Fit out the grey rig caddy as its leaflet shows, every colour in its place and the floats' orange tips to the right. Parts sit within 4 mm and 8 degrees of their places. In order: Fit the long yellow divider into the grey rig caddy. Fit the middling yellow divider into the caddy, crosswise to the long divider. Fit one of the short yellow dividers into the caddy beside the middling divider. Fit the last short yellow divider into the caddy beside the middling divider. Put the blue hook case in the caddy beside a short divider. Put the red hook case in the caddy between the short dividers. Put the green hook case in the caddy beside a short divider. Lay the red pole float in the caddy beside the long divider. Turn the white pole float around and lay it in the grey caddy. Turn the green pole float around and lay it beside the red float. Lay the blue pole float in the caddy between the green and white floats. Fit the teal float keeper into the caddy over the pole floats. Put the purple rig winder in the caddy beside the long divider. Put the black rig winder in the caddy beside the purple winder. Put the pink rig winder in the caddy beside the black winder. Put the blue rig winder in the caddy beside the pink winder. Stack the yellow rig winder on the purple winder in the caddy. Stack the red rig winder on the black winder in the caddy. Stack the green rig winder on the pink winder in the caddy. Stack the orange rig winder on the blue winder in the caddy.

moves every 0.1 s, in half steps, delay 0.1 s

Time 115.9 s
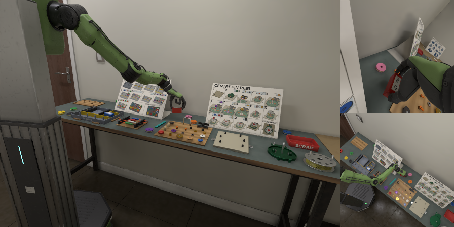C519 R517591549506600498599494487060t515508625i524583626m506583625r490541558e453527490

R477478487504538501500t501510499r500501499
R477482485504540501500
R475486485502538501500
R473488486502538501500r500501499
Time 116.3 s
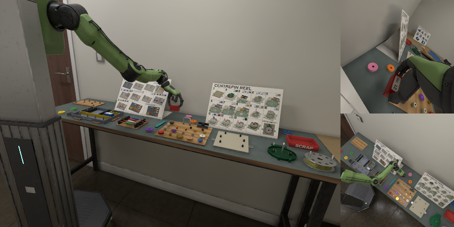C519 R512586546505600499592495460059t515508624i524583626m506583625r490542557e453527491

R471490485502538501500
R471490485500540500500
R470492483498538499500
R468494482498538499500
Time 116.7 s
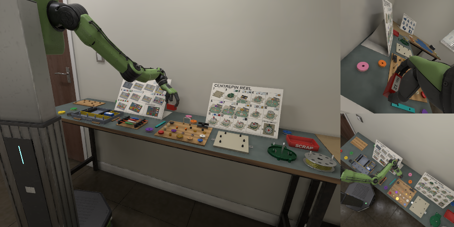C519 R507584543505600499577496437059t515508624i524583626m506583625r490543556e451528493

R464498481496538499500
R462502481494538498500
R462512479493532502500
R466520482493524504500
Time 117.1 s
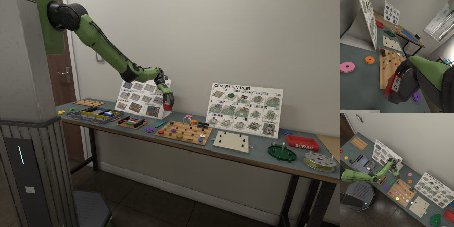C519 R500584539505600496558494418059t515508624i524583626m506583625r490543556e449529496

R479516488494514505500
R493506496498506501500
hold
R498498499
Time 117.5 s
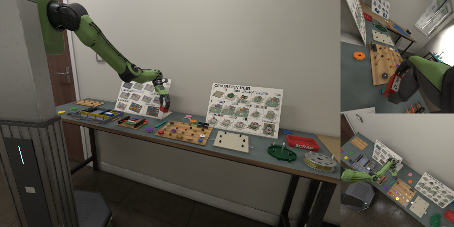C519 R495586537503600492548491412059t515508624i524583626m506583625r490543556e447530498

hold
hold
R500500500 B499500500
B493500500
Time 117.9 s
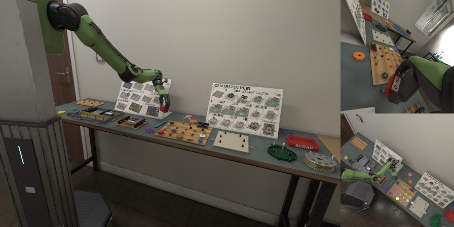C519 R495586537503600492548491413059t515508624i524583626m506583625r490543556e447530498

B481500500
B467500499
B454500497
B444500496
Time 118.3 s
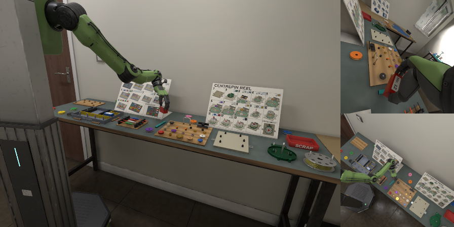C519 R494587532503600491548491413059t515508624i524583626m506583625r490543556e446530492

B437501497
B434501497
B434500499
B437500501
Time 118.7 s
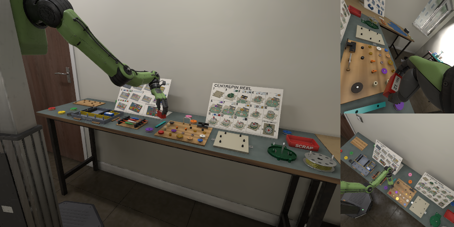C519 R492586505503600492547491412059t515508624i524583626m506583625r490543556e444530467

B445500500
B454500499
B467500500
R501502504 B481500500
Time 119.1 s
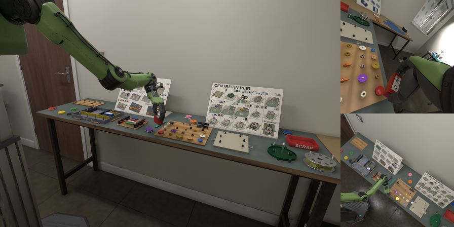C519 R489586481503600492547492412059t515508624i524583626m506583625r490543556e442530444

B494500502
B500500511
B501500524
B500500538
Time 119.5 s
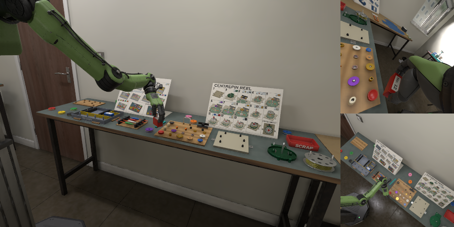C519 R489586478503600492548491413059t515508624i524583626m506583625r490543556e441530439

R496498499 B500500549
B500500559
R497498503 B500500568
B500500575
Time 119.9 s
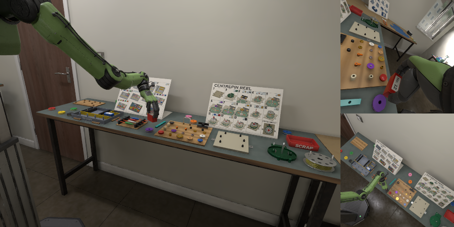C519 R478586496504600492558492419059t515508624i524583626m506583625r490543556e435530452

B500500579
R498498499500498500500 B500500581
B500500582
B500500581
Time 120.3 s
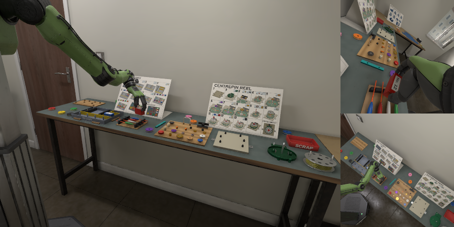C519 R454586523505600493575492434059t515508624i524583626m506583625r490543556e422530470

B500500578
B500500572
B500500564
R501500498 B500500554
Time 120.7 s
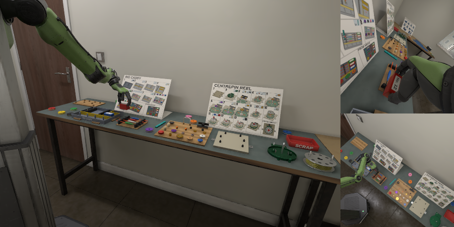C519 R424586544507600495588492453059t515508624i524583626m506583625r490543556e405530486

B500500543
B501500531
R502500501 B501500518
R502500501500502500500t502510500i499495499
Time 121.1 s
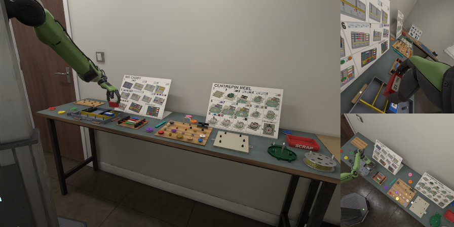C519 R405586553507600495593491465059t515508624i524583626m506583625r490543556e393530493

hold
R502500501
hold
hold
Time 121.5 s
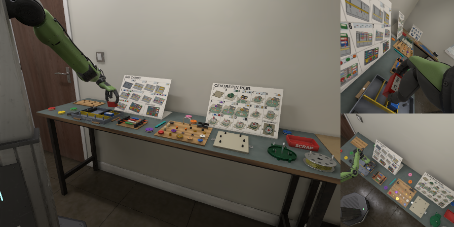C519 R403586554508600495593491465059t517508624i523583625m506583625r490543556e392530494

Rt499511500
hold
hold
R501522496499498502500
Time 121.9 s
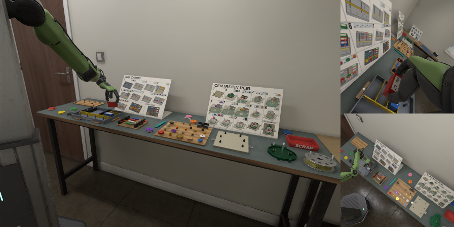C519 R403587554508600495593491465059t516508625i523583625m506583625r490543556e392530494

R500542492499498504500
R501548490497498503500
R500538494499498504500
R501528498
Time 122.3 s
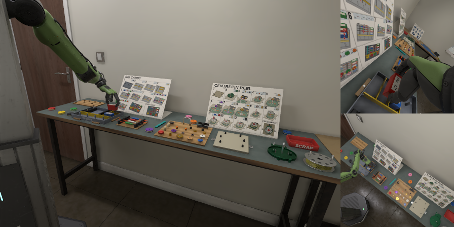C519 R404593553506600494594493466059t516508625i523583625m506583625r490543556e391531493

R501522498
R500516500499500502500
R500514500
R500518500501500502500
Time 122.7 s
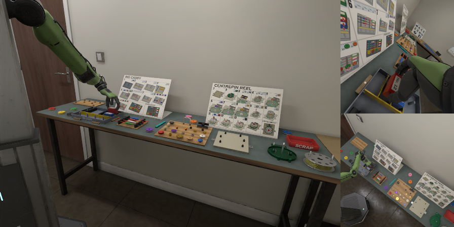C519 R404598552504600494594494467059t516508625i523583625m506583625r490543556e389531493

R500522500
R500522500501500502500
R500518500
hold
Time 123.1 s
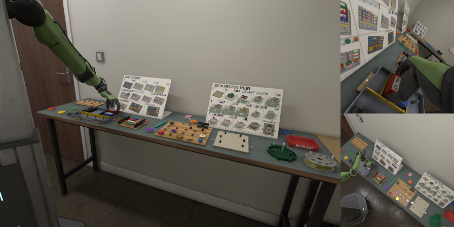C519 R404602552502600495594496467059t516508625i523583625m506583625r490543556e388531494

R500504500
hold
R500500500500500500500
hold
R500500500
R500502500t499510499i500495500
hold
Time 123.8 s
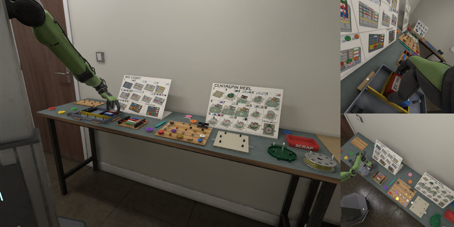C519 R404604552502600495594497467059t516508625i523583625m506583625r490543556e387531494

R500502500t499508500i500496500m500496500
R500502500t500503500i500499500m500499500
Rt501499500i500501500m500501500
Rt501498500i500502500m500502500
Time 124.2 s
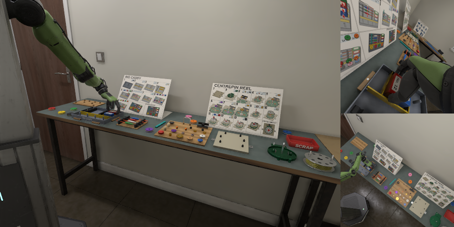C519 R404604552502600495594497467061t515507624i523583625m506583625r490543556e387531494

R500500500t501497500i500504500m500503500
Rt500497500i500504500m500504500
Rt500498500i500504500m500504500r500499502
Rr500499505
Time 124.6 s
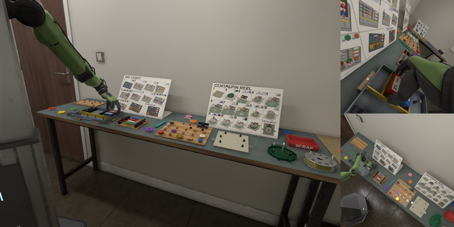C519 R404604552501600495594497467068t515504624i524587625m506587625r490543556e387531494

R500496500r500497506
R500484500t500501500r500498506
R499468502499500496500r500499505
R507446510504498493500
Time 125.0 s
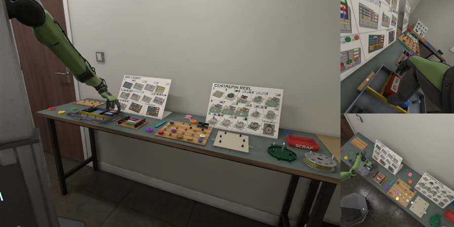C519 R404602553502600495594496467070t515504624i524589625m506589625r490540563e388531494

R515426519511494491500t500496500i500504500m500504500r500500502
R517410528518488488500
R515402529522482490500r500500501
R505400526524478488500
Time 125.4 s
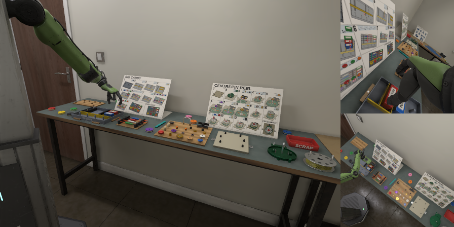C519 R407587557509600504596493472076t515501624i524592625m507592625r490540565e395530492

R496400520526474489500m500501500
R488402511524472490500
R482408505522472490500
R478420498519474493500
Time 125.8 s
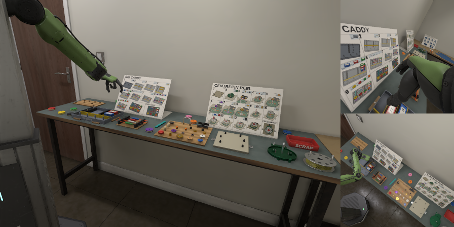C519 R406566562513596524599489488077t515500624i524593625m507593625r490540566e407527488

R477438493516478494500
R485464496
R494486498502496499500
hold
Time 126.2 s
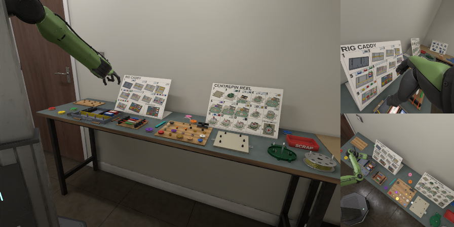C519 R403555561513593534599486499077t515500624i524593625m507593625r490540566e414524486

hold
hold
B507500500
B520500499
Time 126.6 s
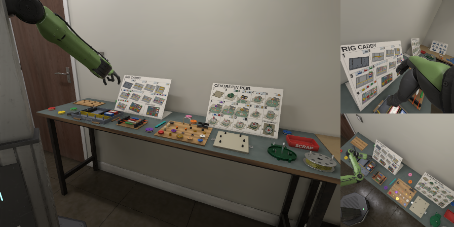C519 R403555561513593534599486500077t515500624i524593625m507593625r490540566e414524486

B535500499
B547500498
R493504509 B556500498
B563500497
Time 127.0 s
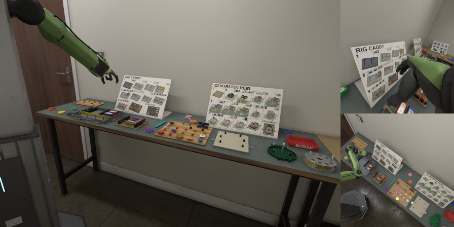C519 R395555573513593534599486499077t515500624i524593625m507593625r490540566e408524495

B566500497
B565500497
B559500497
B551500498
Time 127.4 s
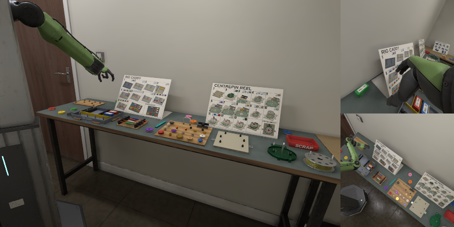C519 R381555595514593534599486498077t515500624i524593625m507593625r490540566e393524516

B540500498
B527500499
B513500499
hold
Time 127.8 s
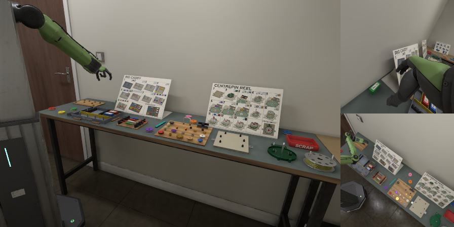C519 R373556607514593533599486498077t515500624i524593625m507593625r490540566e384524530

hold
hold
hold
hold
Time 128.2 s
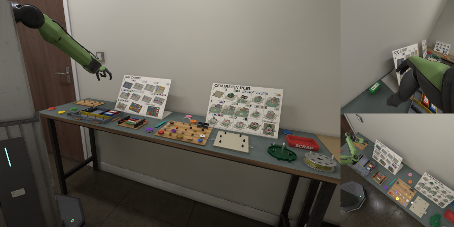C519 R374555606514593534599486498077t515500624i524593625m507593625r490540566e384524531

R499502502
R501508498e500510500
R501520498e500522500
R498534499e500536500
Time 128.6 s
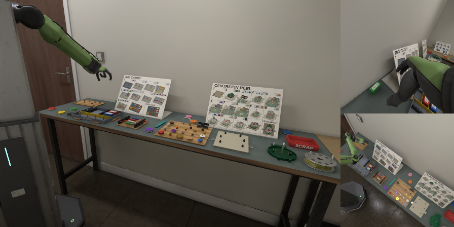C519 R374557607514593534599486498077t515500624i524593625m507593625r490540566e384524531

R499544502e500544500
R498554501e499550498
R500558500e499550498
R499556498e499550498
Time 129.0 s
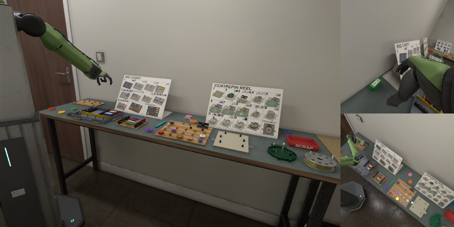C519 R373566607513593534599487498077t515500624i524593625m507593625r490540566e384533531

R498552499e501548498
R498548499e500548500
R500546500e500546500
R500548500e500548500
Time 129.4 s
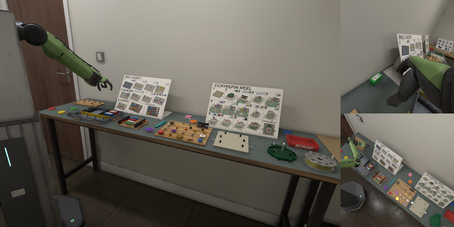C519 R373577607513593534599487498077t515500624i524593625m507593625r490540566e384543530

R500548500e500548500
R498550499e498548499
R498546499e500546500
R498548501e500548500
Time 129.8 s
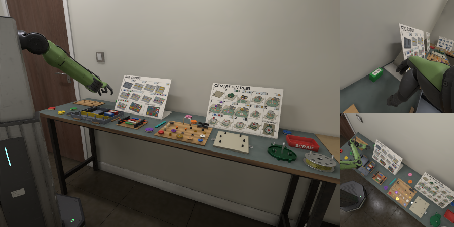C519 R374587607513593534599487498077t515500624i524593625m507593625r490540566e384553530

R499546502e500546500
R500548500e500548500
R498546499e500546500
R498542499e499546502
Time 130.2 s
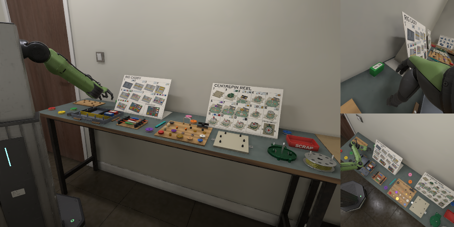C519 R374597607513593534599487498077t515500624i524593625m507593625r490540566e384563531

R498532499e501540504
R500518500e501524502
hold
hold
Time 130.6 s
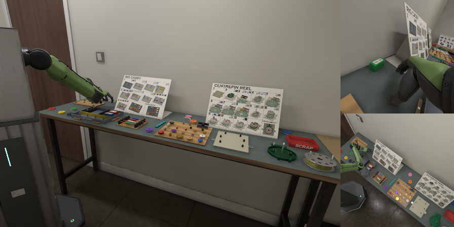C519 R373602607514593534599486498077t515500624i524593625m507593625r490540566e384571531

hold
hold
R509498519502504501500
R521490542506508502500
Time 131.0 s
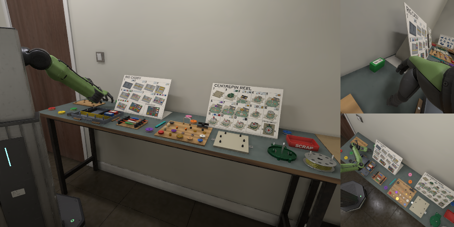C519 R374602607514593534599486498077t515500624i524593625m507593625r490540566e384571531

R536480562512514503500
R547476574513518506500
R558474579512520508500
R564476575512520508500
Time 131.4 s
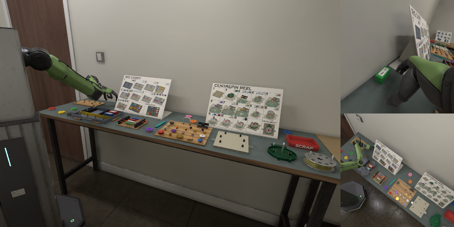C519 R381599620514591538599490486077t515500624i524593625m507593625r490540566e381568537

R558490560512518508500
R546502544510514509500
R526506524
hold
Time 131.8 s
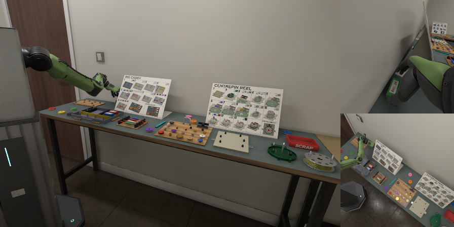C519 R392597632513589543597498475077t515500624i524593625m507593625r490540566e377562545

hold
hold
hold
R502516499
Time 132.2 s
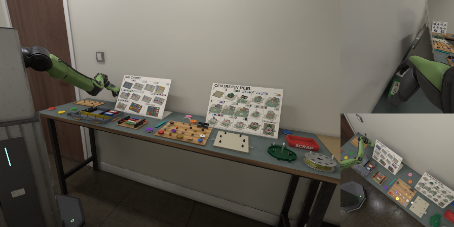C519 R393597632513589543597498475077t515500624i524593625m507593625r490540566e376562546

R502532499501502502500
R502538499
R501532498501500502500
R501524498
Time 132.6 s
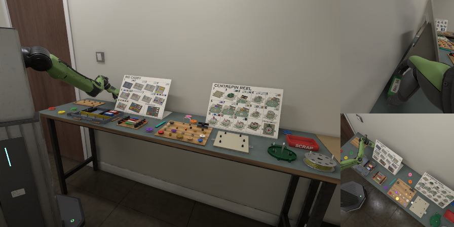C519 R393603632513589544597499474077t515500624i524593625m507593625r490540566e376563545

R501520498
hold
hold
R498500501500500500500
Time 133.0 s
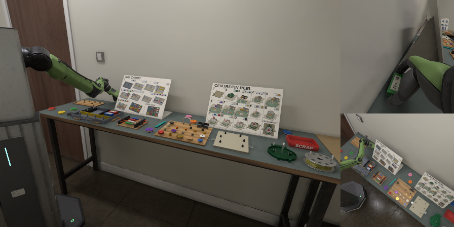C519 R393606632512589544597500474077t515500624i524593625m507593625r490540566e375565544

hold
Rt500505500i500496500m500496500
Rt500506500i500495500m500495500
Ri500495500m500495500
Rt499505500i500495500m500495500
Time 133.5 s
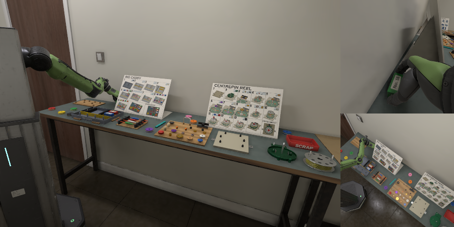C519 R393606632512589544597500475071t516504624i524590625m507590625r490540566e375565544

Rt499505500i500495500m500495500
Rt500505500i500495500m500495500
Rt500499500i500499500m500495500
Rt500503500i500499500m500499500
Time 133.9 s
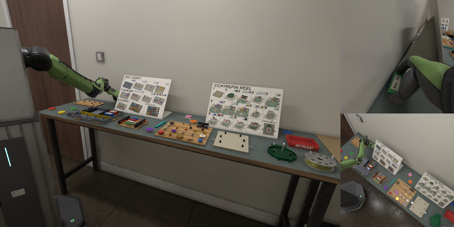C519 R393606632512589544597500475061t515508624i524584625m507585626r490540566e375565544

Rt500508500i500497500m500498499r500500498
Rt501513500i500495500m500497499r500500497
R500498500t501511500m500496499
R500488500i500494500m500494500r500500497
R500472500501500498500r500500497
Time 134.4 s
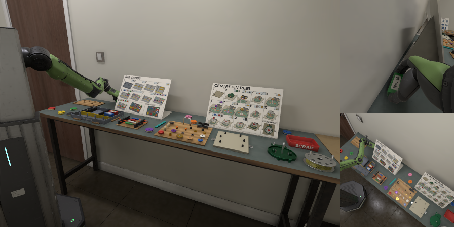C519 R393606632512589544597500475060t515509625i524584625m507585625r490540563e375565544

R496450501504498495500t500510499
R492430500509494490500r500500497
R480414496514488487500
R467408491517482486500r500501497
